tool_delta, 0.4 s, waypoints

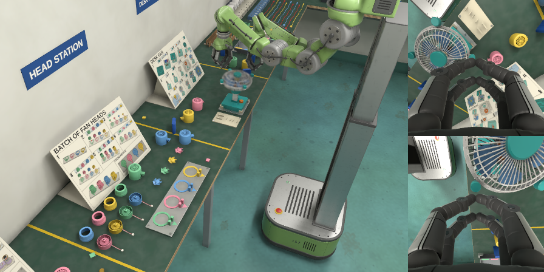R 299 983 1772, 0 100 1, -92 -1 39, 0, tips 19 -7 145, 18 7 146, -18 6 146, -18 -7 146. L 113 911 1663, 1 100 0, -92 1 -39, 0, tips 18 6 146, 18 -8 146, -18 -6 146, -18 7 146. Base. Camera 1197, 2 64 77, 100 -3 0

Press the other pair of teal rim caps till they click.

R500500500500500500500t500503499i500497499m500498499r500502499 L474507529500499445500t500497499i500503499m500505498r500497498 B500500500
